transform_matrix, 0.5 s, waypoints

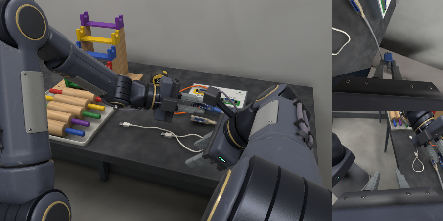R 401 203 176, -32 59 -74, 76 63 18, 42. L 519 381 156, 90 -35 -27, 32 9 94, 18. Camera 133 -220 631, 35 75 -57, 90 -44 -2
right matrix: -0.571 0.757 -0.317 0.401 0.508 0.629 0.588 0.203 0.645 0.175 -0.744 0.176; gripper: 0.042
left matrix: 0.308 0.318 0.897 0.519 0.931 0.094 -0.353 0.381 -0.196 0.943 -0.267 0.156; gripper: 0.018

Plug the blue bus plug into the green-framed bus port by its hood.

right matrix: -0.572 0.755 -0.321 0.398 0.509 0.633 0.584 0.201 0.644 0.170 -0.746 0.176
left matrix: 0.202 0.712 0.673 0.587 0.770 0.309 -0.558 0.425 -0.605 0.631 -0.485 0.163; gripper: 0.000
